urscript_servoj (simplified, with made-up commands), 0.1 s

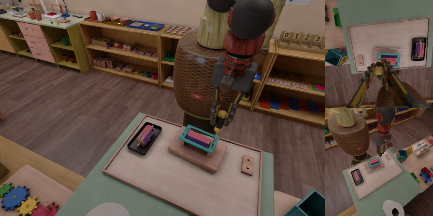R joints -20 0 42 110 0 29 -161, 425 142 938, 0 0 -100, 1 -100 0, 24. Torso joints 265. Camera 853 170 1312, -67 -36 -65, -47 88 0
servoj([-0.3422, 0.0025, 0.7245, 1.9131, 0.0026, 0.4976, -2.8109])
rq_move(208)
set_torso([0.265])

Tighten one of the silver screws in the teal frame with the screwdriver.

servoj([-0.3413, 0.0094, 0.7281, 1.9095, 0.0014, 0.4918, -2.7758])
rq_move(226)
